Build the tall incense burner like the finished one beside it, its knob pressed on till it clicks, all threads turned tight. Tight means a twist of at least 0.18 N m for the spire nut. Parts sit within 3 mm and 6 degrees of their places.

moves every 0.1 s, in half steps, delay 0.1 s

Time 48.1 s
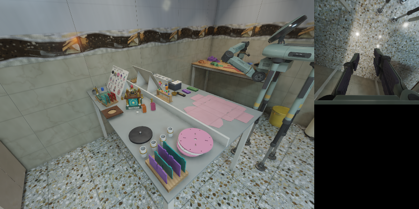C531 R755616669500600500446500416037e685578617

B515492520
B519489527
B524487533
B528485538
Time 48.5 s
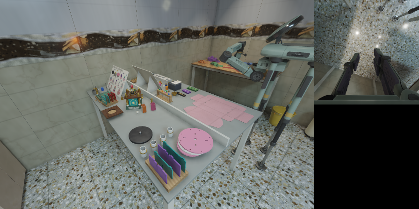C531 R748616673500600500449500414037e679578617

B533483544
B537481550
B541479555
B543477559
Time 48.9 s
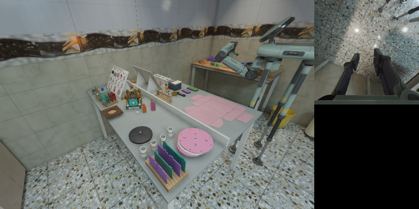C531 R724616682499600500462500407037e665578617

B546476564
B550474569
B553474570
B555473573
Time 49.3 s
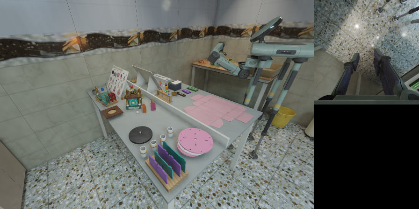C531 R691616689500600500481500402037e646578614

B558472577
B560470581
B560470580
B561470583
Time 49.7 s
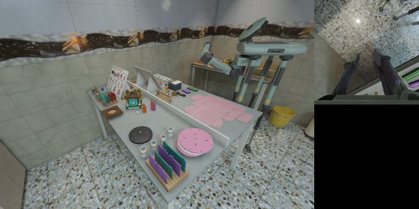C531 R650617690500600500503500400037e623578606

B562470583
B562470583
B560471580
B559471580
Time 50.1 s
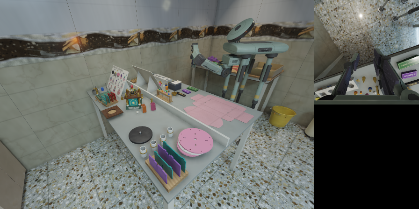C531 R607617679500600500528500404037e602578591

B559471580
B556472576
B556472575
B554473572
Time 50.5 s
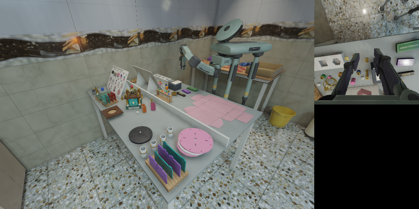C531 R570616659500600500550500413037e585578573

B551475568
B547476564
B543477559
B539480553
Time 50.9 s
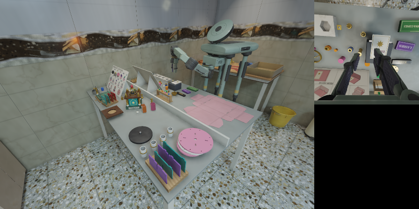C531 R542616635500600500567500426037e575578554

B536481549
B531483543
B526486536
B523488531
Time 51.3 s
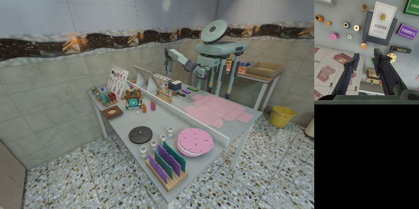C531 R525617614500600500577500437037e570578539

B519490525
B513492519
B508495512
B504498505
